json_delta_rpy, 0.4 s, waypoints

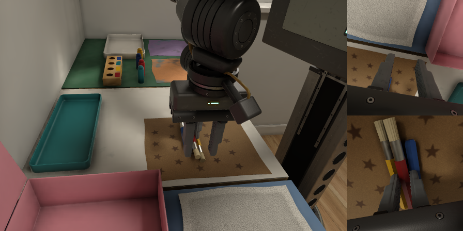R 460 -13 28, 0 0 -100, 96 -29 0, 16. L 554 166 160, 0 0 -100, 96 -29 0, 34. Base. Camera 741 424 441, -37 -73 -57, -91 42 6

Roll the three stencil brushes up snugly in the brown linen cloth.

{"right": {"position": {"x": 1.2, "y": -0.8, "z": 3.2}, "rotation": {"roll": -0.2, "pitch": -0.1, "yaw": 0.2}, "grip": 0.31}, "left": {"position": {"x": 0.7, "y": -3.1, "z": -2.0}}, "base": {"forward": -0.5, "left": 0.0, "turn_left": 0.0}}
